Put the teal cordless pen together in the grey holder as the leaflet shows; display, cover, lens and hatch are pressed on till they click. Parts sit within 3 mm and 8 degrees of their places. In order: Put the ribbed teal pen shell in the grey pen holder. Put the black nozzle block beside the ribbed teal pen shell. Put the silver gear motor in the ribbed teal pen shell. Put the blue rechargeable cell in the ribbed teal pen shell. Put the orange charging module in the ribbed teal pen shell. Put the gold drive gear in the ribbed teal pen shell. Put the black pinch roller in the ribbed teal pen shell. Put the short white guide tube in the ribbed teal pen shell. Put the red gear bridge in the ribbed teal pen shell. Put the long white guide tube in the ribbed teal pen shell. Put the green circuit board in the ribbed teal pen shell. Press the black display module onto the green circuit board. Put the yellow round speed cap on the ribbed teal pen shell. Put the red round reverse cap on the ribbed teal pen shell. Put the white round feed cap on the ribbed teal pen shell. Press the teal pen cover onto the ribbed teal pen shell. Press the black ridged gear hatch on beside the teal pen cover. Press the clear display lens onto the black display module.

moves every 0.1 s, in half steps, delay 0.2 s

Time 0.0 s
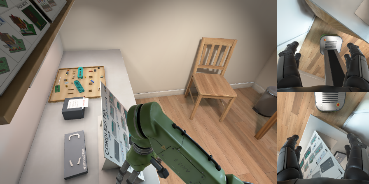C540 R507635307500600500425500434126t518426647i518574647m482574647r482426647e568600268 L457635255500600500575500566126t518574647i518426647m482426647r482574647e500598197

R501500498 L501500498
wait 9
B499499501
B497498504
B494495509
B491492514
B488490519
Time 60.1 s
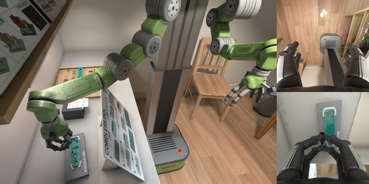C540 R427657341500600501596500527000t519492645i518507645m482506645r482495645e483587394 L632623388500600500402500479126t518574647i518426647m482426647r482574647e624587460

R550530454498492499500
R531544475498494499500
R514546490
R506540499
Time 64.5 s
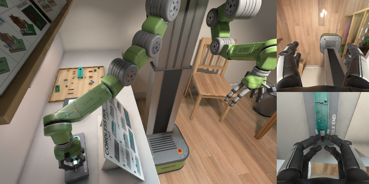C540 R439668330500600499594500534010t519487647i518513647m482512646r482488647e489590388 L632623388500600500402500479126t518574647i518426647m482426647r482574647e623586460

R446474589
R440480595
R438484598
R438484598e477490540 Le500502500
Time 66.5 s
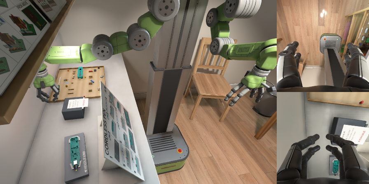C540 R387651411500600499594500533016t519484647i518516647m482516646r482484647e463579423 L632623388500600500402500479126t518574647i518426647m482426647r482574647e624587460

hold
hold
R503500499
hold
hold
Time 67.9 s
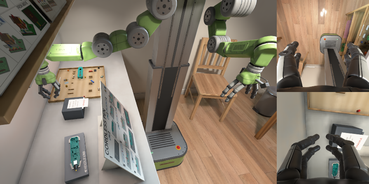C540 R385651420500600500595500533016t519484647i518516647m482516646r482484647e460580434 L630624398500600500402500479126t518574647i518426647m482426647r482574647e621587472

B440500500
B437500500
B436500500
B436500501
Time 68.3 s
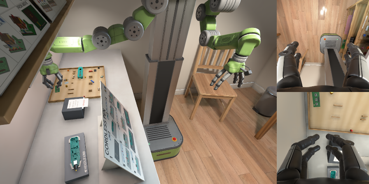C540 R379651443500600500594500533016t519484647i518516647m482516646r482484647e455580456 L625623422500600500402500478126t518574647i518426647m482426647r482574647e616587494

B439499501
B443499501
B447500500
B453500500
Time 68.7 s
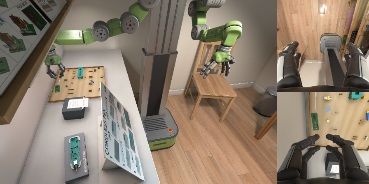C540 R374651470500600500594500533016t519484647i518516647m482516646r482484647e449580482 L619623449500600500402500478126t518574647i518426647m482426647r482574647e610587520

B462500500
B470500501
B479500500
B488500500
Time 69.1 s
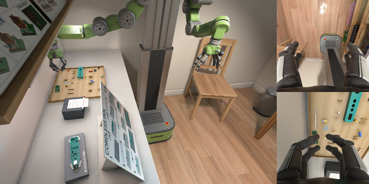C540 R369651490500600499594500533016t519484647i518516647m482516646r482484647e445580502 L614623469500600500402500478126t518574647i518426647m482426647r482574647e605587540

hold
hold
hold
hold
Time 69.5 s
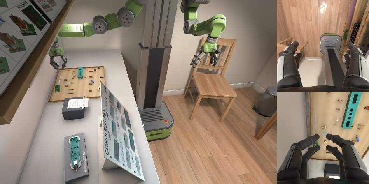C540 R368651495500600499594500533016t519484647i518516647m482516646r482484647e444580508 L613623475500600500402500478126t518574647i518426647m482426647r482574647e604587546

hold
hold
hold
hold
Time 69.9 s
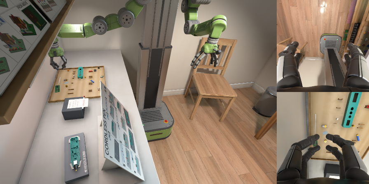C540 R368651494500600500594500533016t519484647i518516647m482516646r482484647e444580508 L613623473500600500402500478126t518574647i518426647m482426647r482574647e604587546

hold
hold
R503502499 L503504499
R502514501e498514499 L502516501e500516500
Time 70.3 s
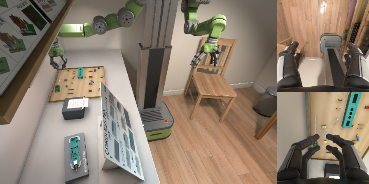C540 R368651495500600500594500533016t519484647i518516647m482516646r482484647e444580508 L613623474500600500402500478126t518574647i518426647m482426647r482574647e604587546

R502530501e498530499 L501532503e500532500
R503544502e497542501 L501546503e500544500
R502548501e497544501 L502552501e500550500
R502550501e497546501 L503552499e500550500
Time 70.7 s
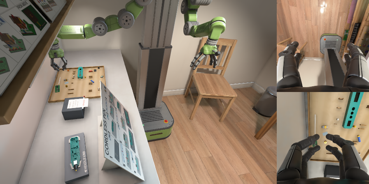C540 R368655495500600500594500533016t519484647i518516647m482516646r482484647e444583508 L613627474500600500402500478126t518574647i518426647m482426647r482574647e604590546

R502546501e498546499 L503546499e500546500
R502542501e500544500 L502542501e500544500
R502542501e500544500 L503544502e500546500
R502536501e500544500 L502540501e500540500
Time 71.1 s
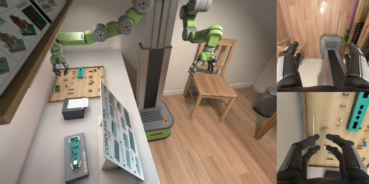C540 R368666495500600500594500533016t519484647i518516647m482516646r482484647e443593508 L613638474500600500402500478126t518574647i518426647m482426647r482574647e604601546

R502524501e500536500 L502526501e501528498
L502510501
hold
hold
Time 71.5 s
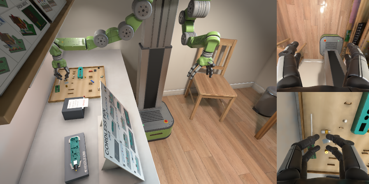C540 R368673495500600500594500533016t519484647i518516647m482516646r482484647e444602508 L613645474500600500402500478126t518574647i518426647m482426647r482574647e604609546

R504500501
hold
R503498502
R507494507500502500500
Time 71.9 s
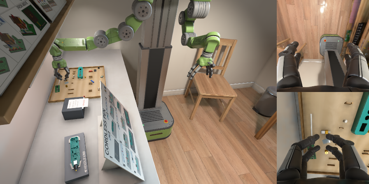C540 R368674495500600500594500533016t519484647i518516647m482516646r482484647e444602508 L613646474500600500402500478126t518574647i518426647m482426647r482574647e604609546

R511492512
R509494508500502500500
hold
hold
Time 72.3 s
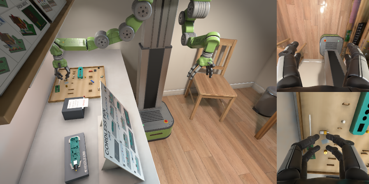C540 R369673495500600500595500532016t519484647i518516647m482516646r482484647e445603508 L613646474500600500402500478126t518574647i518426647m482426647r482574647e604609546

hold
hold
R498508499500504500500
R497518498500508500500
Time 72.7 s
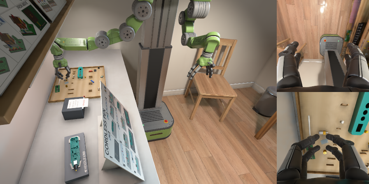C540 R369673496500600500595500532016t519484647i518516647m482516646r482484647e445603508 L613646474500600500402500478126t518574647i518426647m482426647r482574647e604609546

R499524497500508500500
R500524500500506500500
R502520501
R502512501
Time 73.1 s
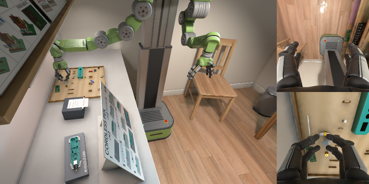C540 R368676496500600500596500528016t519484647i518516647m482516646r482484647e444603508 L613646474500600500402500478126t518574647i518426647m482426647r482574647e604609546

hold
R502500501
hold
hold
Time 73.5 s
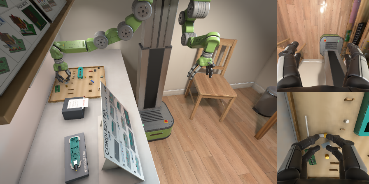C540 R368680496501600500596499527016t519484647i518516647m482516646r482484647e443603508 L613646474500600500402500478126t518574647i518426647m482426647r482574647e604609546

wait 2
R502500501
R502502501
Rt500503500i500497500m500498500r500503500
R503502499t500505500i500495500m500495500r500505500
Rt500505500r500505500
Rt500499500i500495500m500495500r500506500
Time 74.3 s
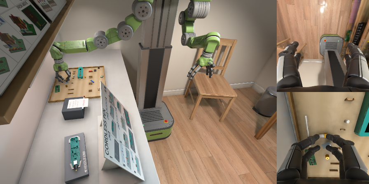C540 R368680496500600500596500527016t519484647i518516646m482516646r482484647e443603508 L613646474500600500402500478126t518574647i518426647m482426647r482574647e604609546

Ri500494500m500495500r500506500
Ri500494500m500495500r500506500
R502502501t500499500i500494500m500495500r500505500
Ri500494500m500496500
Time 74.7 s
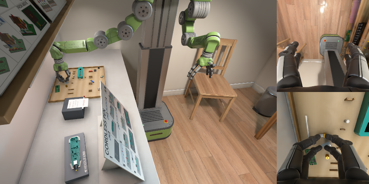C540 R368680495500600500596500527010t519486647i518512647m482510647r482491647e443603508 L614646474500600500402500478126t518574647i518426647m482426647r482574647e604609546

Rt500502500i500497499m500497499r500504499
Rt500506498i500492496m500492496r500509495
Rt500510496i500487493m500487493r500514492
Rt500512495i500485492m500485492r500516491
Rr500515492
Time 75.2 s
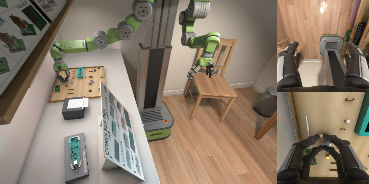C540 R368680495500600500596500527008t519485647i518509647m482506646r482495647e443603508 L613646474500600500402500478126t518574647i518426647m482426647r482574647e604609546

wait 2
R504498501500500500500 L502496501
R504486501e503490499 L502484501e500484500
R502468501e500470500 L502468501e500468500
R501450503e500456500 L503452499e501454498
R503442502e502454501 L502444501e501446498
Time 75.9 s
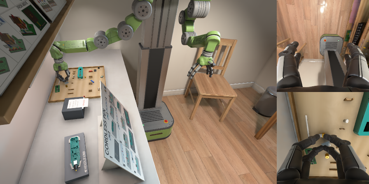C540 R368679495500600500596500527008t519485647i518509647m482506646r482495646e444603508 L613645474500600500402500478126t518574647i518426647m482426647r482574647e604608546

R503444502e500452500 L502446501e500446500
R502450501e498450499 L502452501e500452500
R502454501e498452499 L502456501e500456500
R503456499e498454499 L502456501e500458500
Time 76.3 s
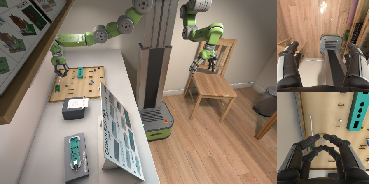C540 R368668496500600500596500527008t519485647i518509647m482506646r482495646e444594508 L613633474500600500402500478126t518574647i518426647m482426647r482574647e604597546

R503464499e498454499 L502464501e500464500
R503478499e497466501 L503480499e500476500
hold
hold
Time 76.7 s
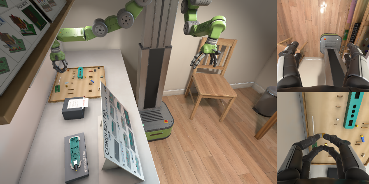C540 R368659495500600500596500527008t519485647i518509647m482506646r482495646e444584508 L613624474500600500402500478126t518574647i518426647m482426647r482574647e604588546

hold
hold
hold
B503500500
B510500500
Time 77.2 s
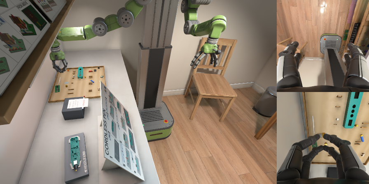C540 R368658495500600500596500527008t519485647i518509647m482506646r482495646e443582508 L613624474500600500402500478126t518574647i518426647m482426647r482574647e604587546

L503500499 B520500500
R503498495 B530500499
B539501499
B546501499
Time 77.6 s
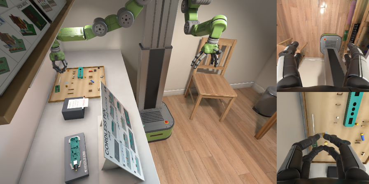C540 R369658493500600500596500527008t519485647i518509647m482506646r482495646e444582504 L614623471500600499402500478126t518574647i518426647m482426647r482574647e605587542

B552501500
B557500500
B559500499
B560500499
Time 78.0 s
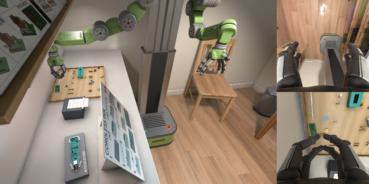C540 R374658474500600500596500526008t519485647i518509647m482506646r482495646e449582486 L619624451500600500402500478126t518574647i518426647m482426647r482574647e610587523

B559501499
B557501499
B552500499
B547500500
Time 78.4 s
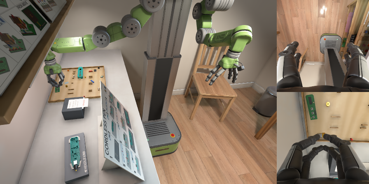C540 R378658452500600500596500526008t519485647i518509647m482506646r482495646e454582462 L623624430500600500402500478126t518574647i518426647m482426647r482574647e615587499

B539501500
R500498507 B531501499
B521500499
B511500500
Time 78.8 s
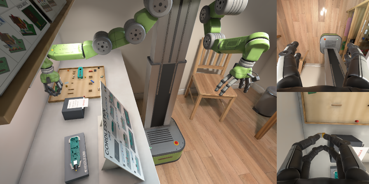C540 R384658429500600501597500526008t519485647i518509647m482506646r482495646e459582442 L629624406500600500402500479126t518574647i518426647m482426647r482574647e620587479

hold
hold
hold
hold
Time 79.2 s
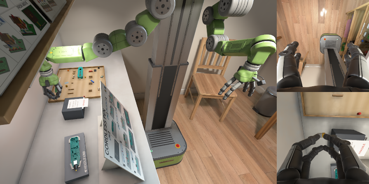C540 R385658424500600501597500526008t519485647i518509647m482506646r482495646e460582437 L630624401500600500402500479126t518574647i518426647m482426647r482574647e621587474

hold
hold
hold
hold
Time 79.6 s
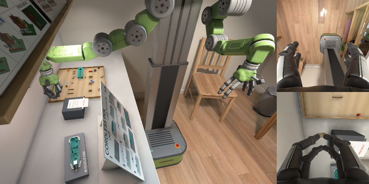C540 R385658425500600500597500526008t519485647i518509647m482506646r482495646e460582437 L630624402500600500402500479126t518574647i518426647m482426647r482574647e621587473

hold
R501498477500512500500
R500498450500524500500
R500496425500532500500
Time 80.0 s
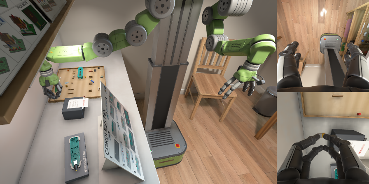C540 R385658425500600500597500526008t519485647i518509647m482506646r482495646e460582437 L630624401500600500402500479126t518574647i518426647m482426647r482574647e621587473

R503496410500538500500
R511496401499542502500
R525496399499546502500
R540498402499548502500
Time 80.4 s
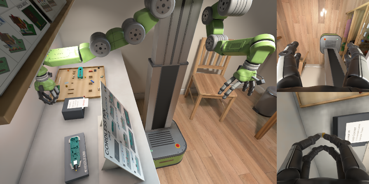C540 R385658413500600500600499508008t519485647i518509647m482506646r482495646e458579429 L630624401500600500402500479126t518574647i518426647m482426647r482574647e621587473

R554496406498548499500
R567498412498548499500
R571496417498548499500
R576498424498548499500
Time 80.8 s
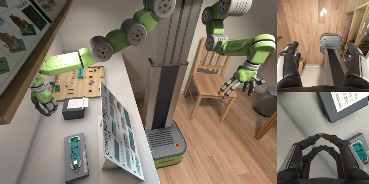C540 R392658389500600500595500470008t519485647i518509647m482506646r482495646e462581419 L630624401500600500402500479126t518574647i518426647m482426647r482574647e621587473

R579498426500546500500
R581500427500546500500
R579500426498548499500
R576504431498546499500
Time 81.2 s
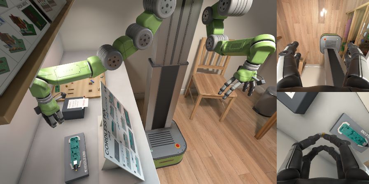C540 R408658372500600500579500439008t519485647i518509647m482506646r482495646e473588413 L630624401500600500402500479126t518574647i518426647m482426647r482574647e621587473

R572510437498542499500
R561520445498538499500
R549528456498534499500
R530538474498524499500
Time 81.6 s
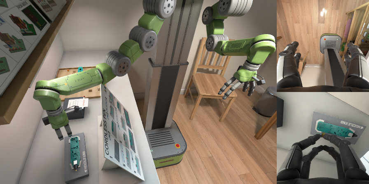C540 R422659358499600500558501419008t519485647i518509647m482506646r482495646e482592408 L630624401500600500402500479126t518574647i518426647m482426647r482574647e621587473

R514542490498516499500
R504538501
R502528501
R501514503
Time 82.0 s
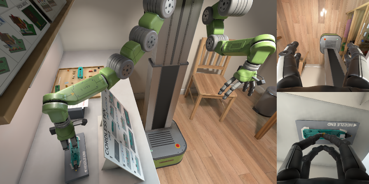C540 R431667350500600500538500408008t519485647i518509647m482506646r482495646e484593404 L630624401500600500402500479126t518574647i518426647m482426647r482574647e621587473

hold
hold
hold
R501498503500502500500
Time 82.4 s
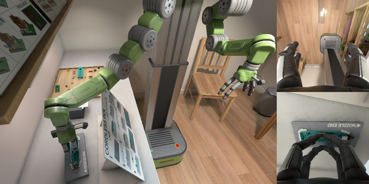C540 R431671350500600500537500407008t519485647i518509647m482506646r482495646e483593404 L630624401500600500402500479126t518574647i518426647m482426647r482574647e621587473

hold
hold
hold
hold
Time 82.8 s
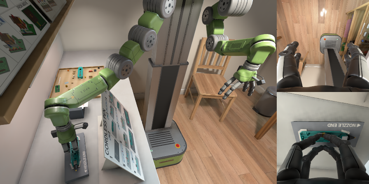C540 R431671350500600500537500407008t519485647i518509647m482506646r482495646e483593404 L630624401500600500402500479126t518574647i518426647m482426647r482574647e621587473

hold
hold
R501498503
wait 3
R502500501497502508500
R503502499494506515500
R504506501497504512500
R503510499498502506500
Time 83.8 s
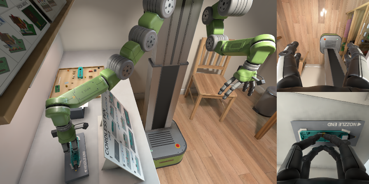C540 R430671349498600499536500407008t519485647i518509647m482506646r482495646e484594405 L630624401500600500402500479126t518574647i518426647m482426647r482574647e621587473

R502512501
R502514501
R503514502
hold
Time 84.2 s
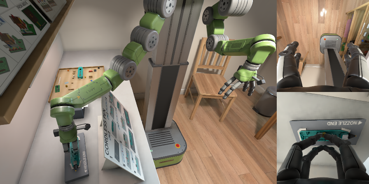C540 R430671349492600498534500406008t519487646i518510647m482506646r482495646e487596406 L630624401500600500402500479126t518574647i518426647m482426647r482574647e621587473

R505514503
hold
R504516505
R502518504
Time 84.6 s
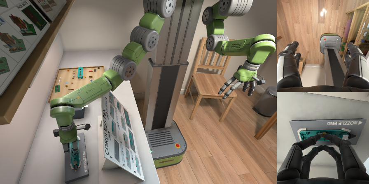C540 R430672349492600498534501406008t519487645i518511647m482506646r482495646e487596406 L630624401500600500402500479126t518574647i518426647m482426647r482574647e621587473

R502520504
R503520502
hold
hold
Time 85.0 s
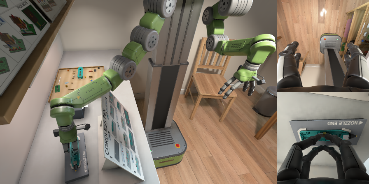C540 R430672349492600498534501406008t519489644i518512648m482506646r482495646e487596406 L630624402500600500402500479126t518574647i518426647m482426647r482574647e621587473

R503520502
hold
hold
R503510502499500497500
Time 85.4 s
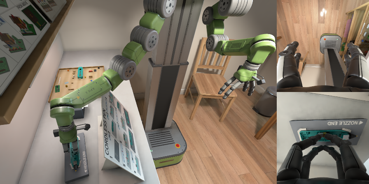C540 R430672349492600498534501406008t519489644i518512648m482506646r482495646e486596406 L630624402500600500402500479126t518574647i518426647m482426647r482574647e621587473

R502502501501500496500
R500496500501498491500
R500492500502498489500
R502492501
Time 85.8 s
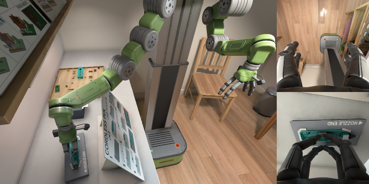C540 R430672349495600499534501406008t519488645i518512648m482506646r482495646e486595405 L630624401500600500402500479126t518574647i518426647m482426647r482574647e621587473

R503492502499500497500
hold
hold
hold
